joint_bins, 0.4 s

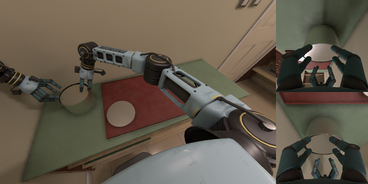R joints 85 3 -82 50 -84 71 53, 598 72 150, 8 44 -90, -99 16 -1, 45, tips 18 -35 131, 19 26 130, -19 37 131, -19 -37 131. L joints 82 33 -75 46 -75 89 6, 612 227 149, -4 -46 -88, 99 -11 2, 46, tips 17 30 130, 19 -32 130, -19 -38 131, -19 37 132. Torso joints 672. Base. Camera 123 -33 566, 56 -28 -78, -45 -89 0

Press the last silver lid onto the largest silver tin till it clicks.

131 127 129 127 129 131 129 131 128 128 128 128 130 128 128 128 128 128 128 128 131 128 129 127 128 131 130 132 129 129 129 128 127 129 128 128 128 128 128 128 128 128 128 128
